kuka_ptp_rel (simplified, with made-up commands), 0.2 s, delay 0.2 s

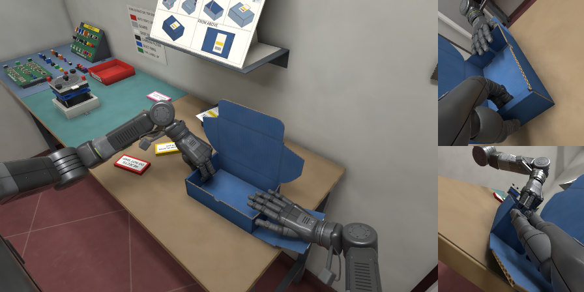R joints 58 38 -64 58 138 -71 -98, 525 -152 -10, 0 54 -84, -1 84 54, 31, tips 55 104 74, 26 146 93, 4 154 102, -17 144 98, -40 126 81. L joints 52 25 -36 84 72 -84 -55, 534 114 39, 13 1 -99, -5 100 0, 8, tips 15 -42 124, 23 -65 124, 6 -65 123, -10 -44 55, -22 -42 51. Torso joints 251. Base. Camera 121 -313 643, 59 49 -64, 62 -79 -3

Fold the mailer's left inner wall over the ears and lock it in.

R: PTP_REL {A1 0.02, A2 -0.05, A3 -0.01, A4 -0.09, A5 0.00, A6 -0.05, A7 -0.01}
R: GRIP(28.8)
R: SET_index({index_x 0.2, index_y -0.8, index_z 1.0})
R: SET_little({little_x 0.0, little_y -1.0, little_z 1.0})
L: PTP_REL {A1 -0.44, A2 -0.07, A3 -0.12, A4 -0.40, A5 -0.18, A6 0.52, A7 -0.54}
L: GRIP(0.3)
